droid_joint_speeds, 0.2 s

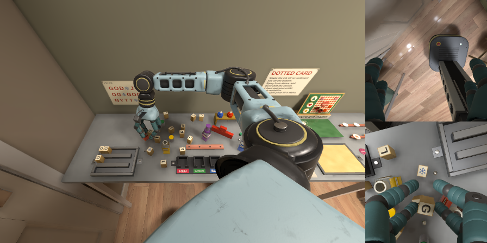R joints 69 55 -76 97 97 -85 9, 451 -200 104, -17 28 -94, 85 53 0, 18, tips 19 -17 131, 19 17 131, -19 19 132, -19 -19 132. L joints 148 81 -116 141 119 -103 151, 282 258 297, 0 0 -100, 0 -100 0, 112, tips 19 66 131, 19 -66 131, -19 -66 131, -19 66 131. Torso joints 699. Base. Head -46 50. Camera 107 -55 595, 45 -46 -77, -71 -70 0

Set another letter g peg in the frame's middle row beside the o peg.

[0.04, -0.60, -0.04, -0.07, -0.50, 0.42, 1.90, 0.84, 0.000, 0.000, 0.000, 0.000, 0.000, 0.000, 0.000, 0.000, 0.000, 0.000, 0.006, 0.000, 0.00, 0.00, 0.00, 0.00, 0.00, 0.00, 0.00, 0.00, 0.000, 0.000, 0.000, 0.000, 0.000, 0.000, 0.000, 0.000, 0.000, 0.000, 0.000, 0.000, 0.000, 0.000, 0.000, 0.00, 0.00, 0.00]
